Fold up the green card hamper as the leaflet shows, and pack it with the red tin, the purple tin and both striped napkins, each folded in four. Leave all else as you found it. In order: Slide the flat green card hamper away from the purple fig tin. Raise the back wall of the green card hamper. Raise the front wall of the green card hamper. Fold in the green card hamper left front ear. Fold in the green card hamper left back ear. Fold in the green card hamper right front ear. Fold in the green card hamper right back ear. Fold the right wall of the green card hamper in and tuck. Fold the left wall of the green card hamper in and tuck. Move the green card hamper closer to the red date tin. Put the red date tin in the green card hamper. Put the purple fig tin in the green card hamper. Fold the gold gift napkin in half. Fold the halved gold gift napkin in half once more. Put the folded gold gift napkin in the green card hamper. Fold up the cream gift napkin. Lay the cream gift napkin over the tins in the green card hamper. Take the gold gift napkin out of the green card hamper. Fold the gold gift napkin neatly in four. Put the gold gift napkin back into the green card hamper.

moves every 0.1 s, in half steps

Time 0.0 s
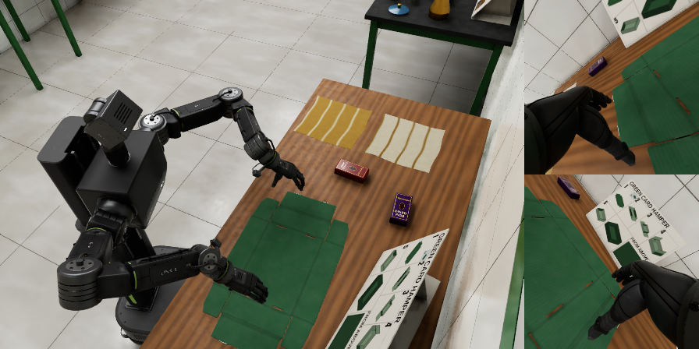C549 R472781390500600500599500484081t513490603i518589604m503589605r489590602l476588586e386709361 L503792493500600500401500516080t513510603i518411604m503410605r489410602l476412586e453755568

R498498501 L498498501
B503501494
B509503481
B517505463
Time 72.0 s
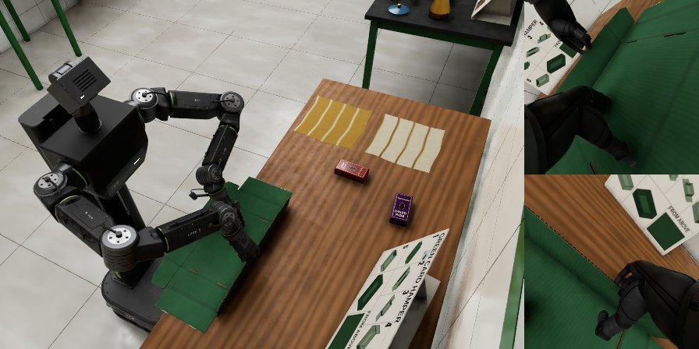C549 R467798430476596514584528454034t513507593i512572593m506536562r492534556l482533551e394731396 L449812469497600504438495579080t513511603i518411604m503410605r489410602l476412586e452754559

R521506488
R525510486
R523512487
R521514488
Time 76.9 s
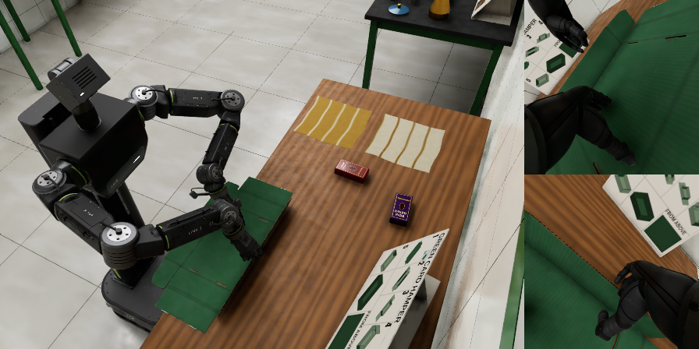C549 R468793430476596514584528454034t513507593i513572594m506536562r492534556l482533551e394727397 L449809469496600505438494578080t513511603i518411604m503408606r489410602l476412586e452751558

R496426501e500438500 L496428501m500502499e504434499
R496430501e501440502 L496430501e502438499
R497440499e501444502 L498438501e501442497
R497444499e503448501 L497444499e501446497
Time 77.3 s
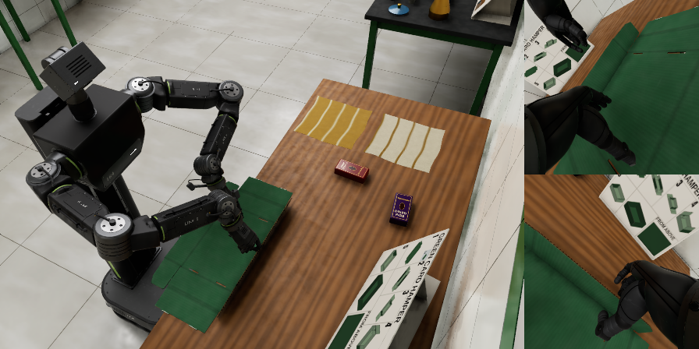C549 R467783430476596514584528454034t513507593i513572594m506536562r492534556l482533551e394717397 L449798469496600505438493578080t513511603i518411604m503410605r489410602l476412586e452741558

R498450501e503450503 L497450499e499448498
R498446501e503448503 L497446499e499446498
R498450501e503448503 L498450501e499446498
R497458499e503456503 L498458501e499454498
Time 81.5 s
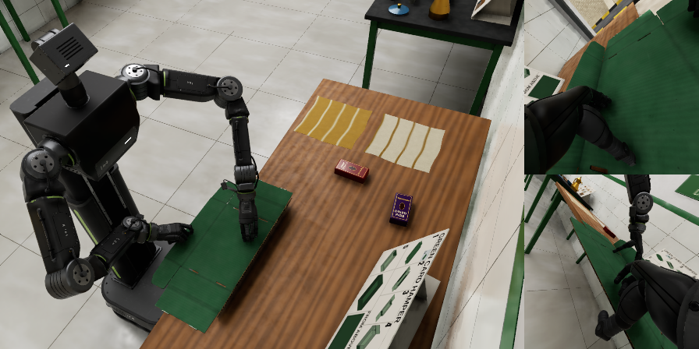C549 R409817459535593508591464522034t513507593i513572594m506536562r492534556l482533551e356749385 L465812465500600500497500600080t513511603i518411604m504411606r489410602l476412586e454729549

R518494491
R523486487 Lm499498500
R521476488
R516470492
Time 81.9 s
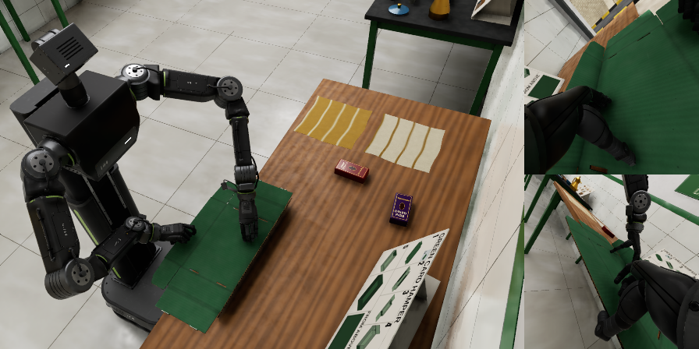C549 R412815457534594508591465522035t513506593i513572594m506536562r492534556l482533551e357747384 L465812465500600500497500600080t513511603i518411604m503409605r489410602l476412586e454729549

R512464493 Lm499499501
R512462493 Lm500500501
R514460492e508472488
R516460492e510472488
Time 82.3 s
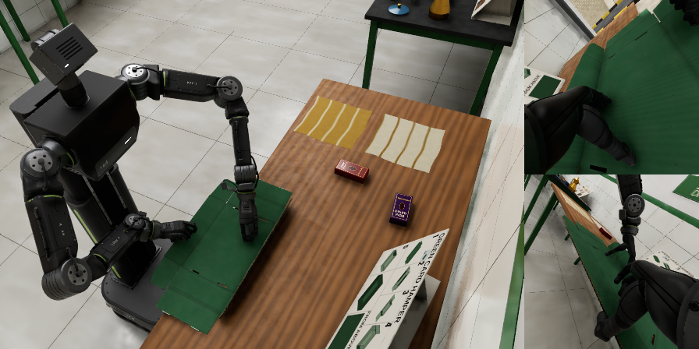C549 R414809456535593508591464522036t514506593i513572594m506536562r492534556l482533551e357744382 L465812465501600500497500600080t513511603i518411604m502408605r489410602l476412586e454729549

R520462490t499502499e510470488 Lm501501501
R522464490e508472486 Lt499500500m501502501
R525466488e509474490 Lt499499500
R527468487500500500500t499503499e511472489 Lm502502502
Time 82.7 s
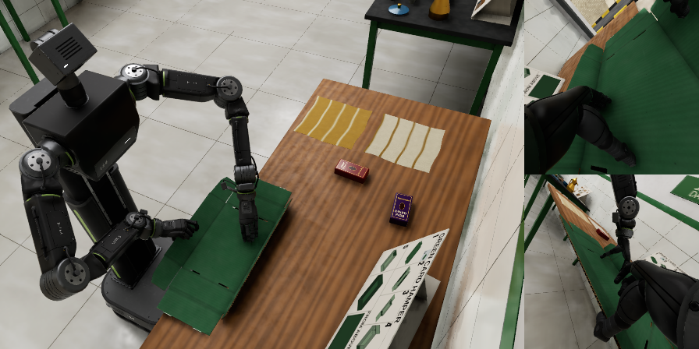C549 R417804454535593508591464522036t515505593i513572594m506536562r492534556l482533551e358740381 L465811464500600501496499600080t513511603i518411604m501408605r489410602l476412586e454728549

R530470489 Lm503503502
R534472487t498504498
R535474484 Lm504505501
R538478481t497505498
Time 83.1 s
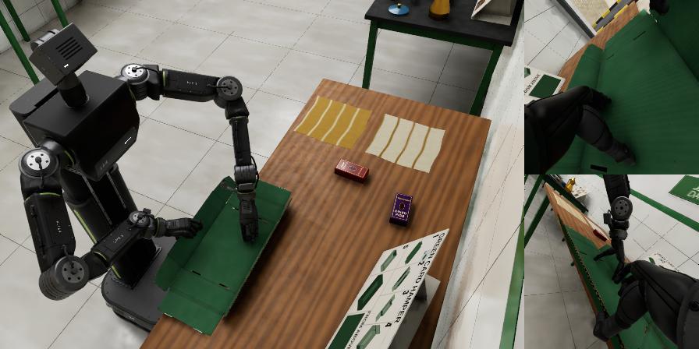C549 R422800452535593509591464522036t515506592i513572594m506536562r492534556l482533551e360736379 L466812464500600501496499600080t513510603i518411604m501407605r489410602l476412586e454728549

R538482481 Lm505506502
R538488481 Lm505507502
R538492481
R538496481e515484501 Lm505509502
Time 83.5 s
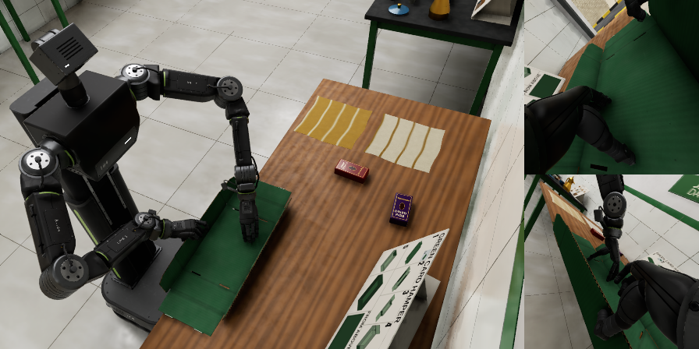C549 R427798449535593509591464522034t515507592i513572594m506536562r492534556l482533551e361733378 L466812464500600500496500600080t513510603i518411604m503407605r489410602l476412586e454729549

R536500482e515486501
R532502483t498503500e516488502 Lt499499500m504510502
R529504487t499502500 Lm503510502
R524506489 Lt500501500
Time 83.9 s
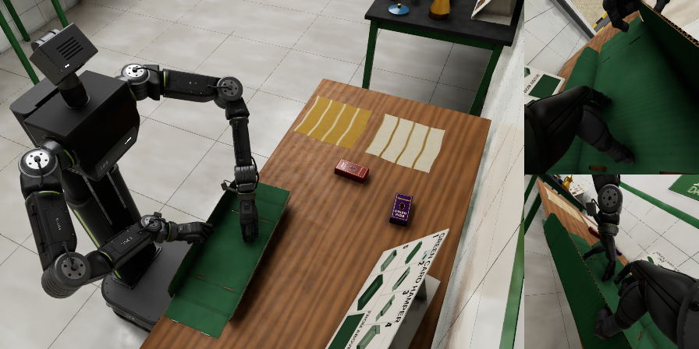C549 R432799446535593509591464522034t515508592i513572594m506536562r492534556l482533551e363731379 L466812464500600500496500600080t512509603i518411604m505409605r489410602l476412586e454729549

Lm502510502
R504500499t499501500 Lm501510502
R491492505
R477488513 Lm501511502
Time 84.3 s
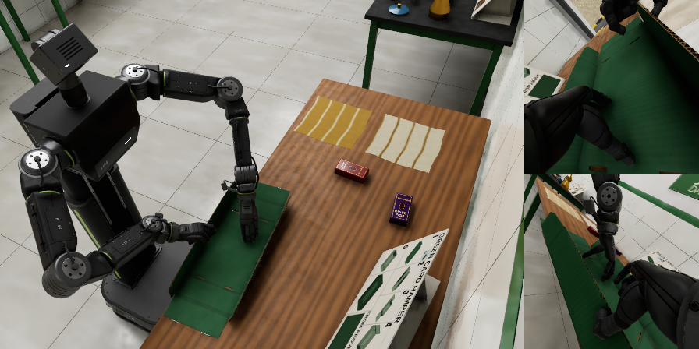C549 R432798446535593508591464522034t516507592i513572594m506536562r492534556l482533551e363731379 L465812464500600500497500600080t512511603i518411604m505409605r489410602l476412586e454729549

R467488519
R459492522t499501500 Lm500511502
R454498526e489512500
R454504526e489514500
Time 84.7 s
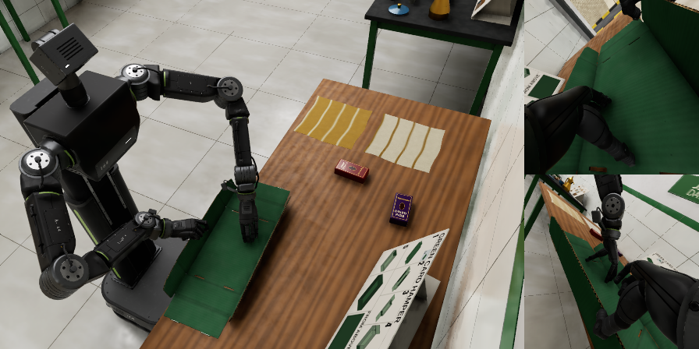C549 R426797449535593508591464522034t516508592i513572594m506536562r492534556l482533551e361732378 L465812464500600500497500600080t512511603i518411604m504409605r489410602l476412586e454729549

R456510525e493516503
R461512521t499500500
R467514519 Lm500511502
R472514517t498499500 Lm500512502
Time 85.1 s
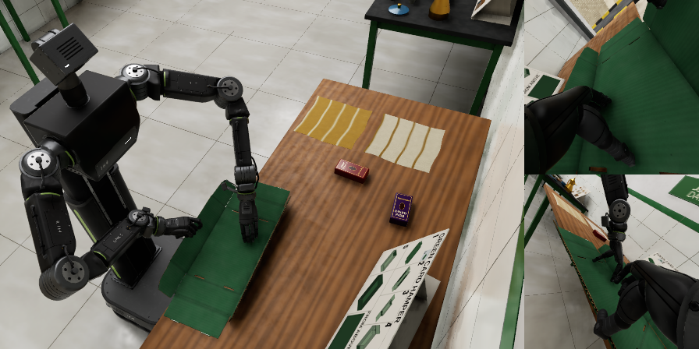C549 R420799453535593508591464522034t515508592i513572594m506536562r492534556l482533551e360735379 L465812464500600500497500600080t512511603i518411604m504409605r489410602l476412586e454729549

R477514513t498499500
hold
Rt499500500
hold
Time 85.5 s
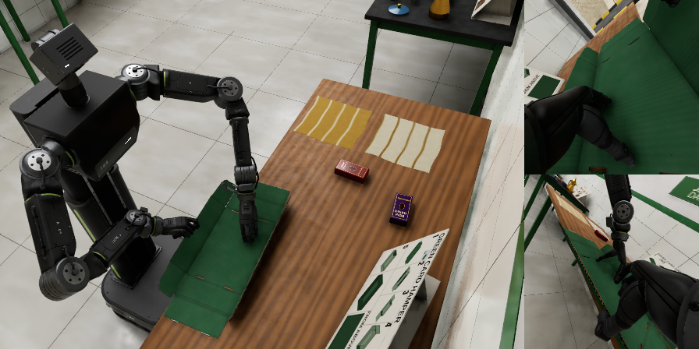C549 R418801454535593509591464522035t513507592i513572594m506536562r492534556l482533551e359737380 L465812464500600500497500600080t512511603i518411604m504410605r489410602l476412586e454729549

R499500503 Lm500512502
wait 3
Lm500513502
hold
hold
R500508506499492503500
R502516510498486507500
R507522508497484510500 L498510505
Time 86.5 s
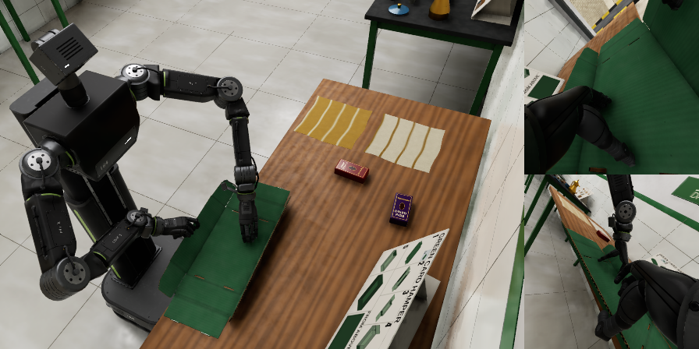C549 R418802454533594509590465525035t513507592i513572594m506536562r492534556l482533551e360737380 L465812464500600500497500600080t512511603i518411604m503410605r489410602l476412586e454729549

R516522502498486507500
R524512495498490505500 L498512507
R529498491
R531486490e520474497
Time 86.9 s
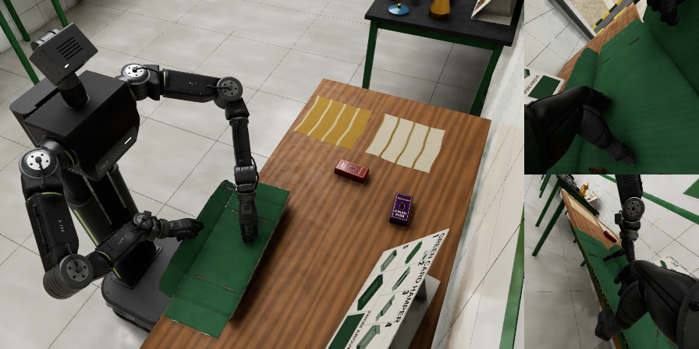C549 R421804454530595510590469531035t513507592i513572594m506536562r492534556l482533551e362735380 L465812464500600500497500600080t512511603i518411604m503410605r489410602l476412586e454729549

R531478490e518474497
R532476488t501500500e518472497
R534476487
R535480486
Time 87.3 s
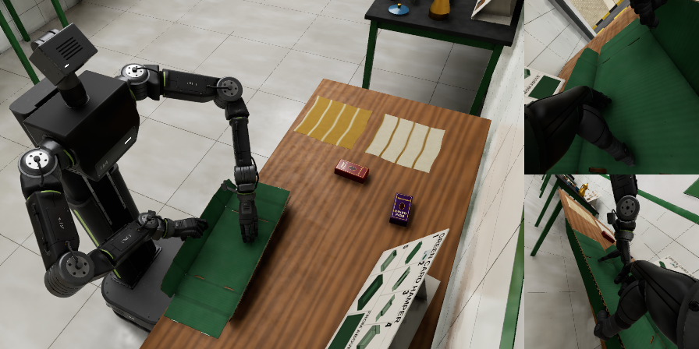C549 R426801452529595510590469531035t515506593i513572594m506536562r492534556l482533551e365731379 L465812464500600499497501600080t512511603i518411604m503410605r489410602l476412586e454729549

R535482486t499501500
R537486486
R539488485
R541494484t498502500
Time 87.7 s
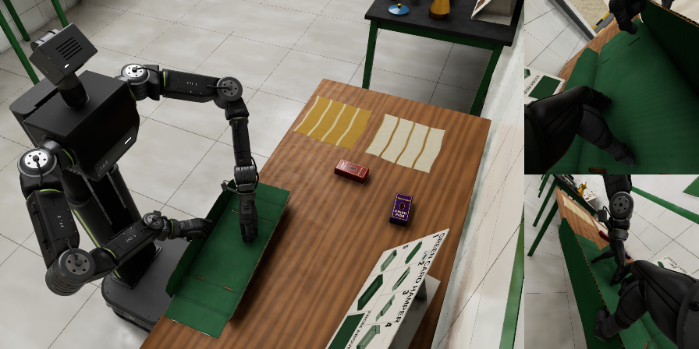C549 R432799450529595510590469531036t516506593i513572594m506536562r492534556l482533551e367728379 L465812464501600499497501600080t512511603i518411604m503410605r489410602l476412586e454729549

R539498485t497502500
R541502484e520490507
R541506484t496503499e520490507 L496512506
R539512485
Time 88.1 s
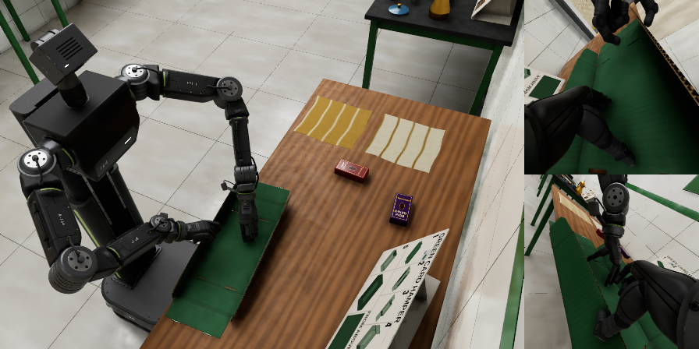C549 R437799447529595510590469531036t516506593i513572594m506536562r492534556l482533551e369727380 L465812464501600499497501600080t512511603i518411604m503411605r489410602l476412586e454729549

R539514485
R535518486t495503499 Lm502511502
R532520488t495503499
R526520490
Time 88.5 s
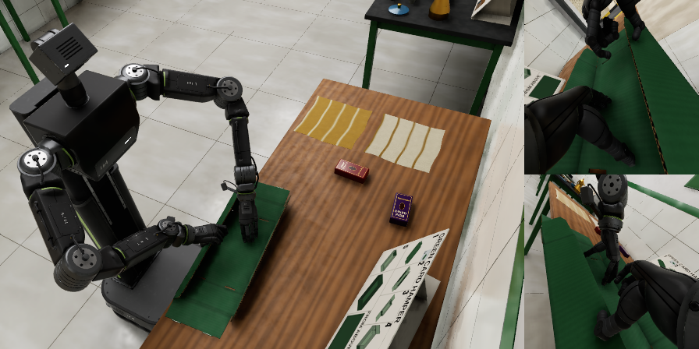C549 R443801445529595510590469531034t514507593i513572594m506536562r492534556l482533551e372727382 L465812464501600499497501600080t512511603i518411604m503411605r489410602l476412586e454729549

R520520490
R516516492t497502499
R515516494t497502500 Lm502510502
hold
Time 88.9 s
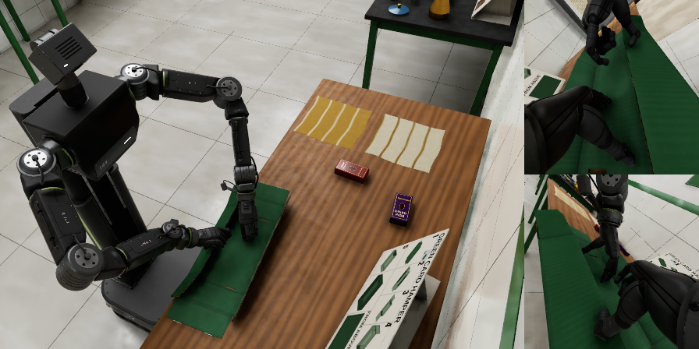C549 R445803444529595510590469531034t515508591i513572594m506536562r492534556l482533551e373729383 L465812464501600500497500600080t512511603i518411604m502411605r489410602l476412586e454729549

Rt497501501
hold
Rt497501501
Lm503509502
hold
R508510499t498500502
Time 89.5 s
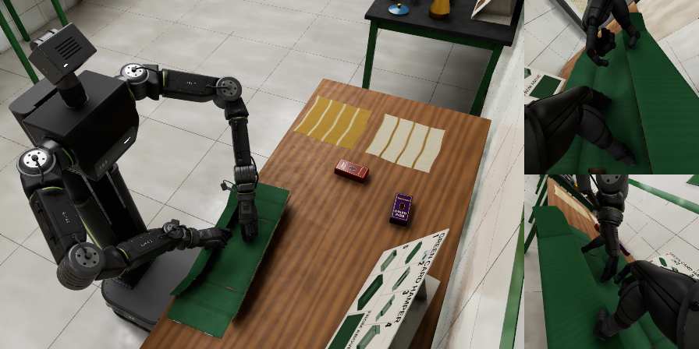C549 R445803444528595510590470531034t516507592i513572594m506536562r492534556l482533551e373728383 L465812464501600500496500600080t512511603i518411604m503411605r489410602l476412586e454729549

R510512498 Lm504509503
R516514496
R517518494
R519520493 Lm504508502
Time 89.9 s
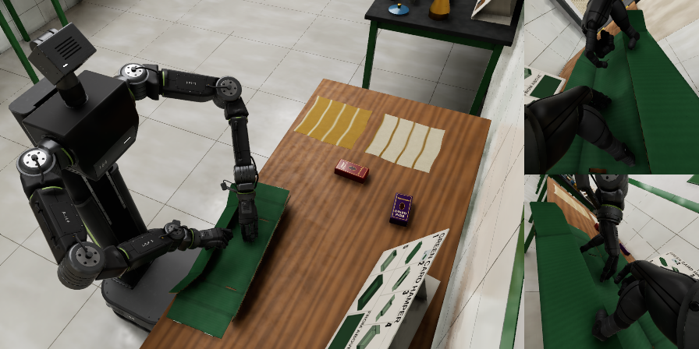C549 R447804443528595510590470531036t517506592i513572594m506536562r492534556l482533551e374728383 L465812464501600499496501600080t512511603i518411604m503411606r489410602l476412586e454729549

R519522495t497502502
R518524495
R518528495t495503503 Lm504508501
R518530497t494503503
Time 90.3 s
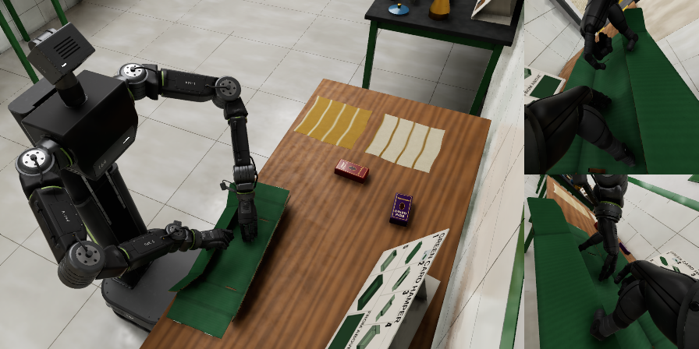C549 R447804443527596510590471531036t520505592i513572594m506536562r492534556l482533551e374728383 L465812465501600500496500600080t512511603i518411604m504411606r489410602l476412586e454729549

R518530497t493503503
Rt492504503 Lm503507501
hold
R516530498t491504503
Lm503506501
Rt490505503 Lm502506501
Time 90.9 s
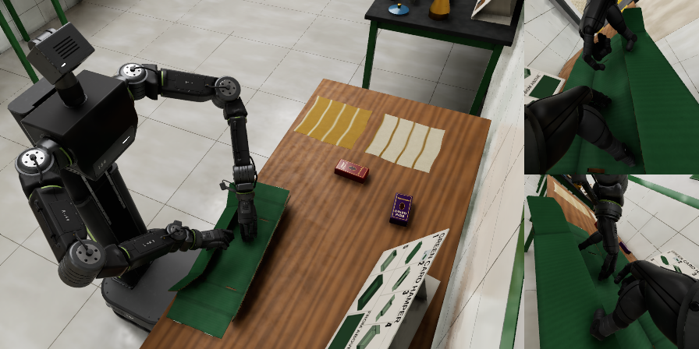C549 R447804443526596510591472531036t520506592i513572594m506536562r492534556l482533551e375728384 L465812465501600500496500600080t512511603i518411604m504411605r489410602l476412586e454729549

R516528498502500493500
R513520499t489505503
R509510501
R501498504t489506504 Lm502506502
R492488507t489506503e488498492
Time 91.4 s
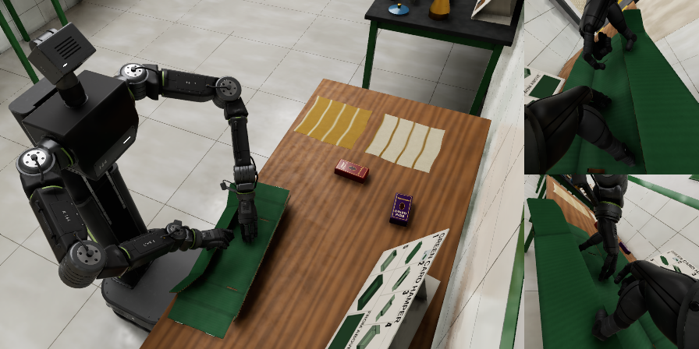C549 R447804443527596510591471531036t517506592i513572594m506536562r492534556l482533551e374728383 L465812465501600500496500600080t512511603i518411604m504411605r489410602l476412586e454729549

R482478509t491506503e485494489 Lm501505502
R472474511e484488487
R464472512t495504500
R458474514t497503499 Lm499504502
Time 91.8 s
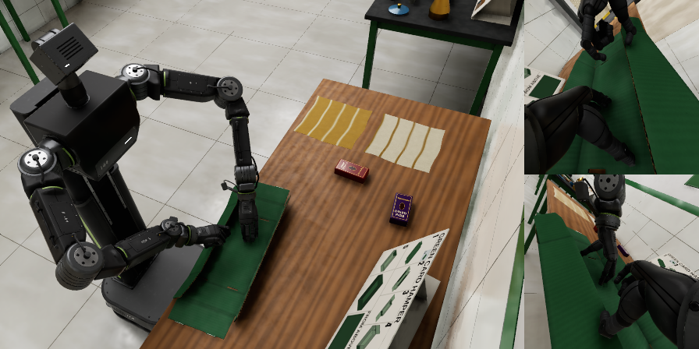C549 R444800445529595510590469531032t509510595i513572594m506536562r492534556l482533551e372726381 L465812464501600499497501600080t512511603i518411604m505412605r489410602l476412586e454729549

R455480517t499501498 Lm499503502
R453486518t501500498 Lm499503502
R451492519t502499498
R451498519t503498499 L497510503m499502502
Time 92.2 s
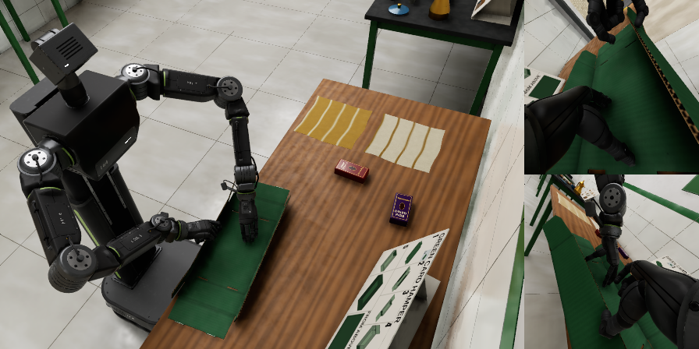C549 R437797447529595510590469531031t510510593i513572594m506536562r492534556l482533551e369726379 L465812464501600499497501600080t512511603i518411604m504412605r489410602l476412586e454729549

R452502521t503497500
R455508517t504497500e486512497
R459510516t501498500 L497508503m499501501
R466512513
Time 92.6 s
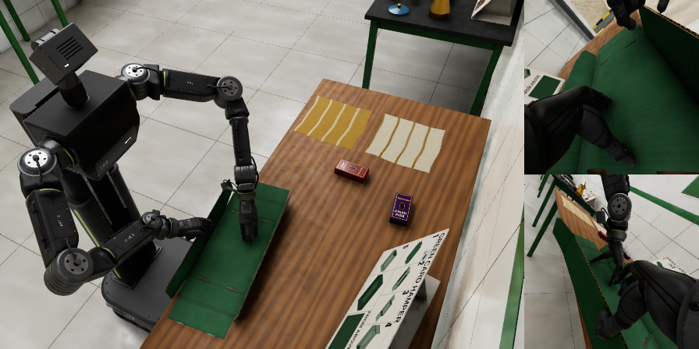C549 R430798450530595510590469531034t514507593i513572594m506536562r492534556l482533551e366728379 L465812465500600500497500600080t512511603i518411604m504412606r489410602l476412586e454729549

R472514511
R478512509 L499508503m499500501
R485508506
hold
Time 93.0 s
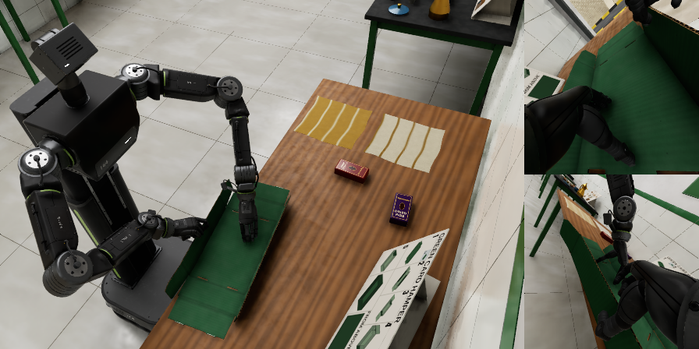C549 R426800452529595510590469531034t513507593i513572594m506536562r492534556l482533551e364730379 L465812465500600500497500600080t512511603i518411604m504412606r489410602l476412586e454729549

hold
R498502501 Lm498499501
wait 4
Lm498498500
R499500498
hold
hold
hold
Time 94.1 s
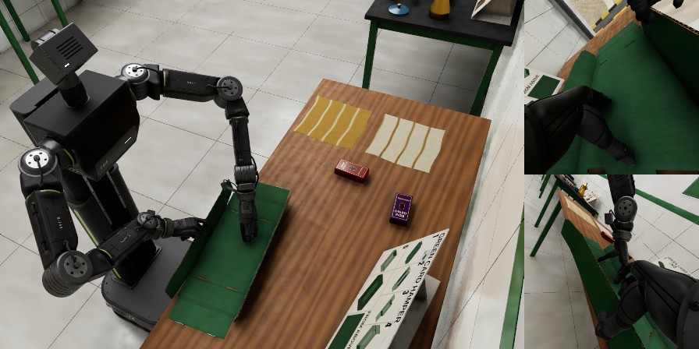C549 R425800452529595510590469531034t513507593i513572594m506536562r492534556l482533551e364730379 L465812465500600500497500600080t512511603i518411604m504411605r489410602l476412586e454729549

R497486497 Lm498498500
R492472490
R482454477499502503500
R472448460498504505500e465446471 Lm498497501
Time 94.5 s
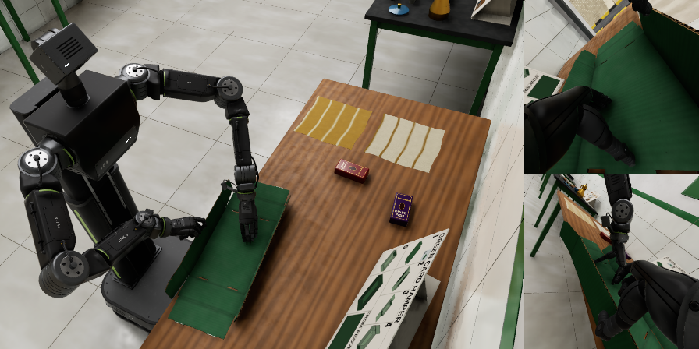C549 R424796451529595510590469531034t513507593i513572594m506536562r492534556l482533551e363728377 L465812465500600500497500600080t512511603i518411604m504411605r489410602l476412586e454729549

R462454435498506511500e448432464
R455466417496510517500e423438461
R450476404495512519500e400448463
R449480400495512519500e391460473 Lm498497500
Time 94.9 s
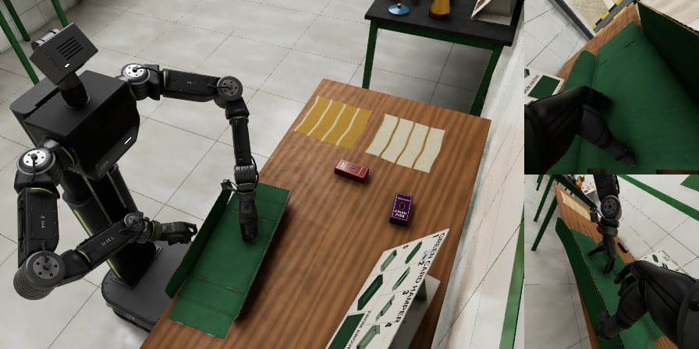C549 R418790439523597507593476527035t513507593i513572594m506536562r492534556l482533551e352719371 L465812465500600500497500600080t512511603i518411604m503411606r489410602l476412586e454729549

R451484405496512519500e391466480
R456486414496510517500e401474489
R461488427497510514500
R467490438496508512500 Lm498496500
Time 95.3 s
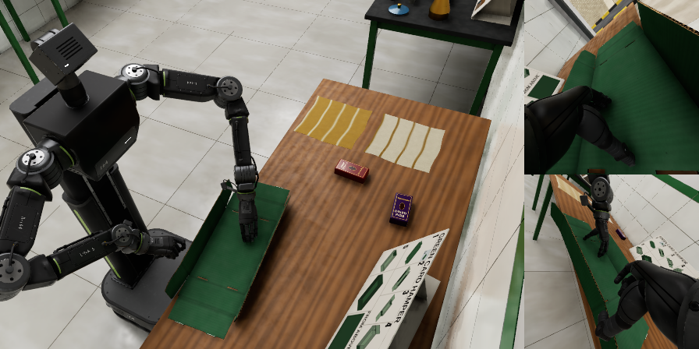C549 R410788425514599504596485522035t513507593i513572594m506536562r492534556l482533551e335714369 L465812465500600500497500600080t512511603i518411604m503411605r489410602l476412586e454729549

R474492450498506511500e449484500
R481494462497504510500e458494501
R489496476e473500502
R494498490499502503500e485502501
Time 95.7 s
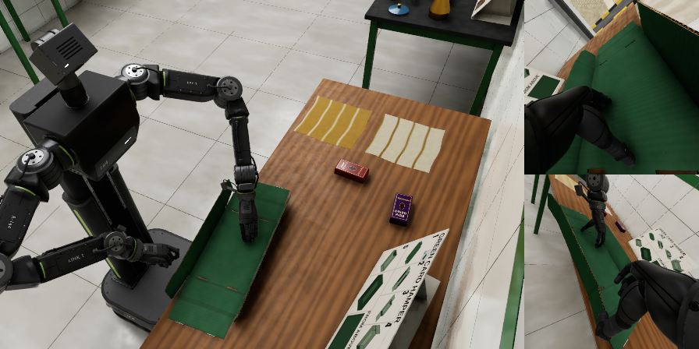C549 R406787418509600502598491520035t513507593i513572594m506536562r492534556l482533551e328712369 L465812465500600500497500600080t512511603i518411604m503411605r489410602l476412586e454729549

Re496498500 Lm498496500
hold
R500500500
Lm498495499
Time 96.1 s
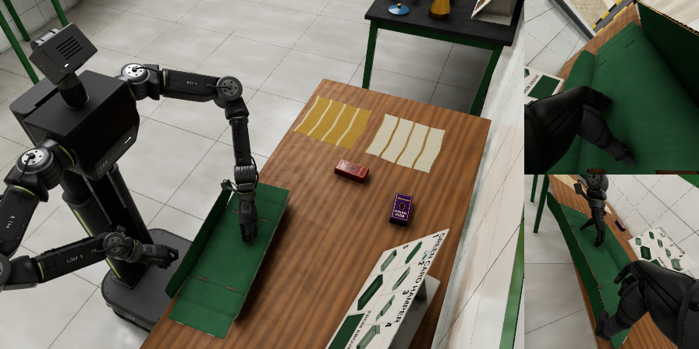C549 R406787417509600502598491519035t513507593i513572594m506536562r492534556l482533551e327712369 L465812465500600500497500600080t512511603i518411604m503409605r489410602l476412586e454729549

hold
Rt500499503i500502504m499500504r500500501
Rt501495508i501508509m499501518r500498510l501499503 Lm499497500
Rt502488510i503514510m498519535r499508532l501501522 Lm499497501
Rt502485507i504511506m498547537r497537544l497521538
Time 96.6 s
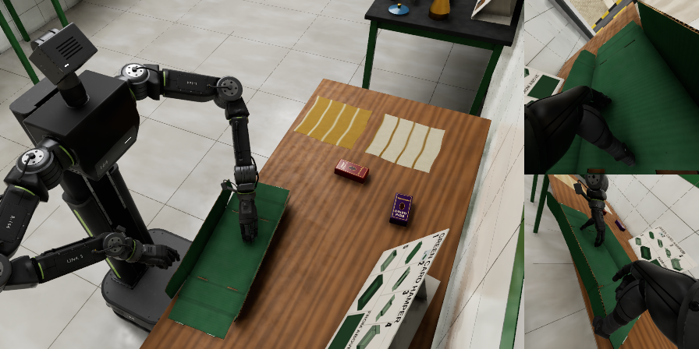C549 R406787417509600502598491519054t514498602i514584604m504545591r491535579l484531565e327712369 L465812465500600500497500600080t512511603i518411604m503409605r489410602l476412586e454729549

Rt500489503i504505502m499545523r498552534l493549532 Lm499498501
Rt498495501i502503500m500534507r499543514l492550514
Rt498498500m500515500r500524501l496534497
Rr500511498l500513495
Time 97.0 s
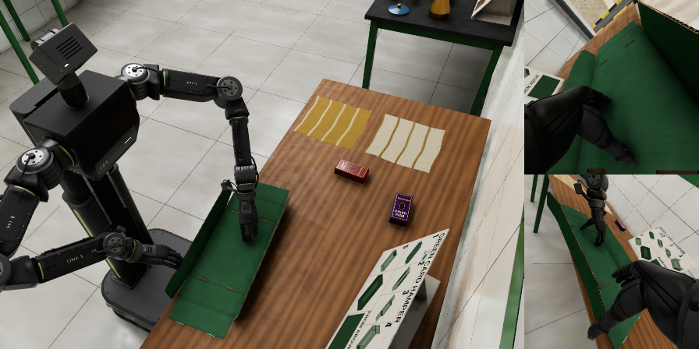C549 R406787417509600502598491519081t513490603i517589604m503588606r489586603l475584588e327712369 L465812465500600500497500600080t512511603i518411604m503409605r489410602l476412586e454729549

R500500500t500504501i500494501m500497499r500500499l502496501 Lm500499500
R495504498499500503500t500504501i500492501l502497502
R489510494500502504500t500508501i500493501m500495500r500496500
R483516489498502507500i500495500m500494500r500496500l500498501
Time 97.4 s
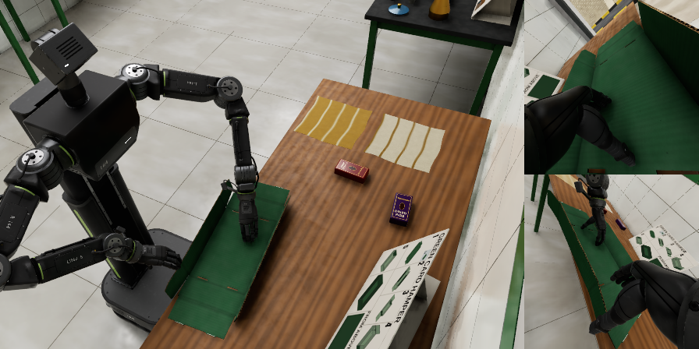C549 R405788416507600502598492518073t513496605i517581605m503584605r489584602l477582589e327712369 L465812465500600500497500600080t512511603i518411604m503409605r489410602l476412586e454729549

R479520489497504510500t500505500i500495500r500496500l500499501 Lm499499501
R479520489497504510500t500504500m500495500r500496500
R479518489497504510500t500504500i501496500m500495500r500496500l500498501e488510502 Lm499500501
R483516489498504507500t500505500i500495500m500495500r500496500l500496502
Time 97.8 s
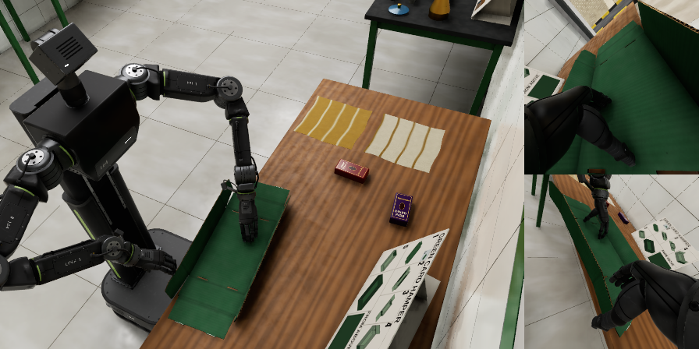C549 R402791414502600500599498517062t513502605i518575605m503577605r489579602l477579590e325712369 L465812465500600500497500600080t512511603i518411604m503409605r489410602l476412586e454729549

R486514492498502507500t500504500i500495500m500495500r500496500l500495502 Lm500500501
R492518497t500504500i500495500m500495500r500496500l500496501
R496524500t500504500i500495500m500495500r500496500l500495501
R498532501t500504500i500495500m500495500r500496500l500495500
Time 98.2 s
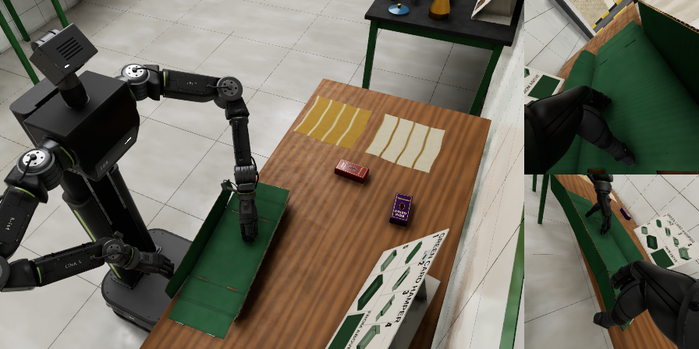C549 R400794414500600500599500516050t513507605i517569605m503570605r490574602l477573592e325714369 L465812465500600500497500600080t512511603i518411604m503410605r489410602l476412586e454729549

R500538500t500504500i500495500m500495500r500495500l500495500 Lm500500501
R498542501t500504500i500495500m500495500r500495500l500496500
R500542500t500504500i500495500m500495500r500495500l500495500
R498540501t500504500i500495500m500495500r500495500l500495500 Lm499501501
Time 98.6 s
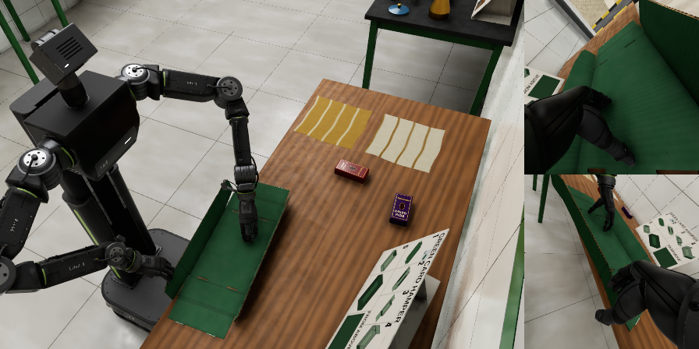C549 R400799414501600500599499516038t513511605i517562605m504561604r490563601l477566592e327716369 L465812465500600500497500600080t512511603i518411604m503409605r489410602l476412586e454729549

R499542498t500504500i500495500m500496501r499496501l500496500
R500542496t500504500i500495500m500498502r499498502l500495500 Lm500502501
R503536497t500505500i500495500m500498502r499498502l500495500 Lm502503501
Rt500505500i500495500m500499502r499499502l500495500
